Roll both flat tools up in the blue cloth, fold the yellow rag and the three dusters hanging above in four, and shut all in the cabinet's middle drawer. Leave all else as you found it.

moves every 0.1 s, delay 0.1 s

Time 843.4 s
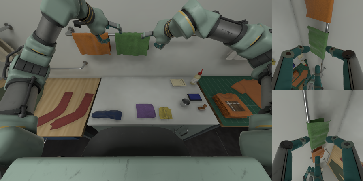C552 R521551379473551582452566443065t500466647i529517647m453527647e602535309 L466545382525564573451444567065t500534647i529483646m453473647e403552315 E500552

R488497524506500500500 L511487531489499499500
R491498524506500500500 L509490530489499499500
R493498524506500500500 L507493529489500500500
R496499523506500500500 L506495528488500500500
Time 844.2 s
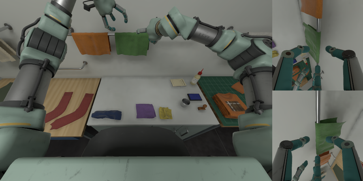C552 R516551396474540588452573452065t500466647i529517647m453527647e593542314 L472541402526581553451463579065t500534647i529483646m453473647e429535321 E500552

R499513518 L499524515498499500500
R499511514503500500500 L498523511
R499507508502500500500 L498516506499500500500
hold
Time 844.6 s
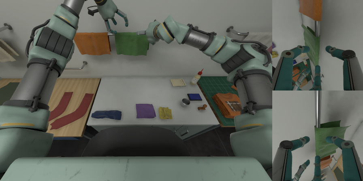C552 R516555402473537589452575454065t500466647i529517647m453527647e592545315 L471548407525582551451466580065t500534647i529483646m453473647e432537322 E500552

R500500500
L500499497
hold
hold
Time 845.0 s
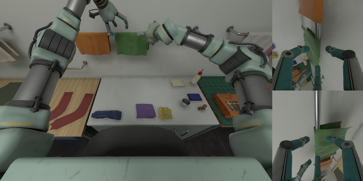C552 R516556403473536589452575455065t500466647i529517647m453527647e591547315 L471550408525583550451466580065t500534647i529483646m453473647e432538322 E500552

hold
hold
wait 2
L500499496
hold
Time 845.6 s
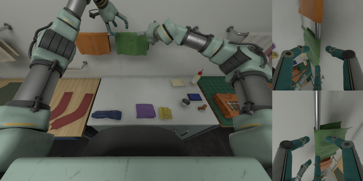C552 R516556403473536589452575455065t500466647i530517647m453527647e591547315 L471550408525583550451466580065t500534647i529483646m453473647e432538322 E500552

hold
hold
R499500501 L499501499
R499501504 L499504501
R499502507 L499507502
